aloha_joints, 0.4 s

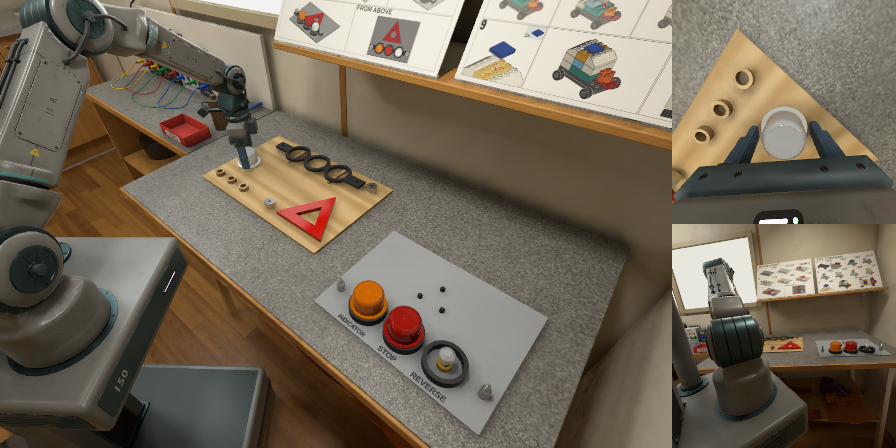R joints -85 49 -19 82 18 52 56, 231 574 811, 0 -1 -100, -10 99 -1, 72. Torso joints 455. Base. Camera 559 -289 1355, -7 73 -68, 100 5 -5
[-1.486, 0.864, -0.324, 1.432, 0.307, 0.903, 0.972, 0.66, 0.455, 0.000, 0.000, 0.000]

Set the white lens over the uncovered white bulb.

[-1.486, 0.862, -0.324, 1.433, 0.307, 0.903, 0.971, 0.47, 0.455, 0.000, 0.000, 0.000]
